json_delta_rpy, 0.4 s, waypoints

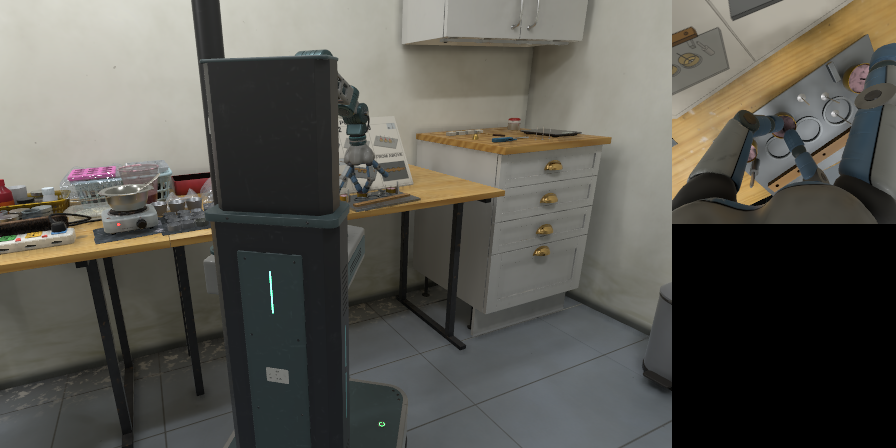R 598 -13 41, 10 -7 -99, -58 -82 0, 8, tips 0 -14 157, 124 0 138, 0 13 157, -124 0 138. Base. Camera -870 -289 391, 92 24 -31, 24 -97 -2

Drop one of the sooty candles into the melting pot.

{"arm": {"position": {"x": -0.2, "y": 0.1, "z": 0.0}, "rotation": {"roll": 0.0, "pitch": 0.0, "yaw": 0.5}, "grip": 0.00, "thumb": {"thumb_x": 0.0, "thumb_y": 8.6, "thumb_z": 0.2}, "index": {"index_x": -0.9, "index_y": 0.0, "index_z": 0.4}, "middle": {"middle_x": 0.0, "middle_y": -7.4, "middle_z": 0.1}, "ring": {"ring_x": 0.9, "ring_y": 0.0, "ring_z": 0.4}}, "base": {"forward": 0.3, "left": 0.0, "turn_left": 0.0}}
